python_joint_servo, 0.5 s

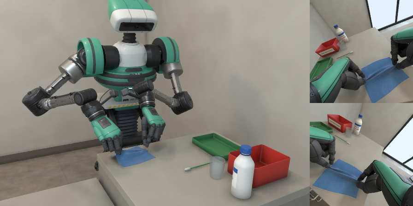R joints 25 54 -15 112 61 -68 22, 508 -245 889, -6 25 -97, 98 19 -1, 0, tips 15 37 125, 17 51 126, 6 44 68, -10 41 61, -21 40 54. L joints 48 -1 -56 97 3 -95 74, 491 -124 889, 3 -25 -97, -98 -20 2, 0, tips 15 -39 125, 16 -54 126, 6 -44 71, -10 -40 63, -21 -39 57. Torso joints 238. Camera 1382 -574 1336, -84 46 -28, 47 88 2
right.servo_j([0.429, 0.950, -0.265, 1.963, 1.060, -1.185, 0.391])
right.gripper.move(0.000)
right.move_thumb(0.015, 0.037, 0.125)
right.move_index(0.017, 0.051, 0.126)
right.move_middle(0.006, 0.044, 0.068)
right.move_ring(-0.010, 0.041, 0.061)
right.move_little(-0.021, 0.040, 0.054)
left.servo_j([0.829, -0.024, -0.970, 1.695, 0.056, -1.664, 1.291])
left.gripper.move(0.000)
left.move_thumb(0.015, -0.039, 0.125)
left.move_index(0.016, -0.054, 0.126)
left.move_middle(0.006, -0.044, 0.071)
left.move_ring(-0.010, -0.040, 0.063)
left.move_little(-0.021, -0.039, 0.057)
torso.move(0.238)

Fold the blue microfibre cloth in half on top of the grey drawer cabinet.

right.move_thumb(0.016, 0.045, 0.123)
right.move_index(0.018, 0.044, 0.123)
right.move_middle(0.006, 0.044, 0.067)
right.move_ring(-0.011, 0.041, 0.061)
left.servo_j([0.821, -0.031, -0.983, 1.681, 0.044, -1.652, 1.301])
left.gripper.move(0.019)
left.move_thumb(0.015, -0.023, 0.125)
left.move_index(0.015, -0.071, 0.126)
left.move_middle(0.006, -0.044, 0.074)
left.move_ring(-0.010, -0.041, 0.066)
left.move_little(-0.022, -0.039, 0.060)
